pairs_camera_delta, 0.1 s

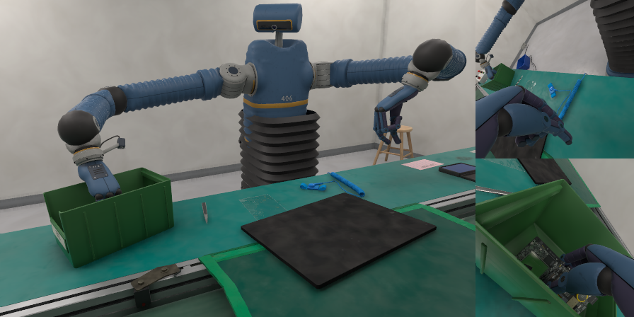R -311 153 733, -7 92 40, 68 34 -65, 13, tips 16 28 145, 23 56 141, 6 56 141, -10 57 138. L 451 -55 865, 18 95 24, 97 -13 -22, 0, tips 17 -30 144, 15 -56 142, 6 -32 79, -9 -32 71. Camera 358, -5 -96 -28

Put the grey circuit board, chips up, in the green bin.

R: position x=+2 y=+2 z=-1 rotation rx=-2.2 ry=+0.6 rz=-1.6 grip=+9 thumb thumb_x=+0 thumb_y=-6 thumb_z=+0 index index_x=+0 index_y=+5 index_z=+1 middle middle_x=+0 middle_y=+4 middle_z=+1 ring ring_x=+0 ring_y=+3 ring_z=+0 | L: position x=+0 y=+0 z=+0 grip=+2 thumb thumb_x=-2 thumb_y=+4 thumb_z=+0 index index_x=+0 index_y=+0 index_z=+0 middle middle_x=+0 middle_y=-2 middle_z=+0 ring ring_x=+0 ring_y=+0 ring_z=+0
